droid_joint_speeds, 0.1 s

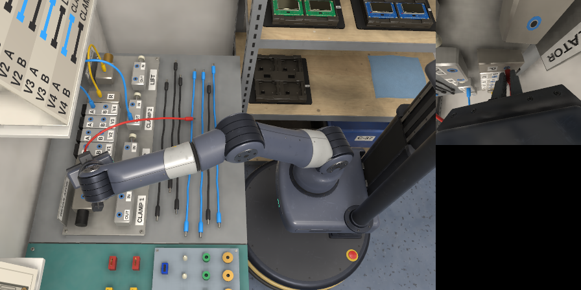R joints -17 59 33 -44 80 83, 740 54 71, 35 -60 -72, 87 49 0, 11. Torso joints 302. Base. Camera 426 545 1073, -4 -48 -88, -100 1 4

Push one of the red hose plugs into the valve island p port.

[0.00, 0.01, 0.09, -0.01, -0.07, 0.07, 1.00, -0.001, 0.000, 0.000, 0.00]
